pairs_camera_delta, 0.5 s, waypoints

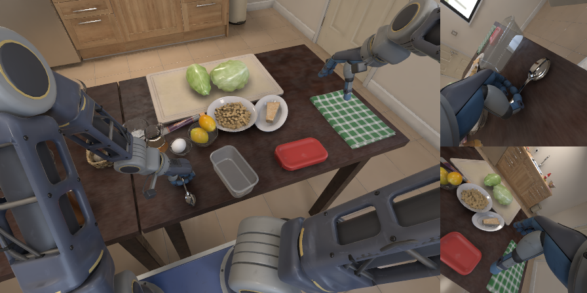R 290 -158 608, 0 62 79, -34 -74 58, 81, tips 13 -10 103, 18 89 104, 3 90 105, -11 90 102. L -111 111 743, 2 61 79, -92 33 -24, 0, tips 15 -30 91, 16 -43 91, 6 -37 56, -9 -35 50. Camera 1436, 0 -62 -79

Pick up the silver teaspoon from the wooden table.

R: position x=+0 y=-1 z=+1 rotation rx=+0.0 ry=+0.0 rz=+0.0 | L: position x=+0 y=+1 z=+2 rotation rx=+0.3 ry=+0.4 rz=+0.2 grip=+14 thumb thumb_x=-1 thumb_y=+10 thumb_z=+0 index index_x=-2 index_y=-13 index_z=+0 middle middle_x=+0 middle_y=+0 middle_z=+4 ring ring_x=+0 ring_y=+1 ring_z=+4
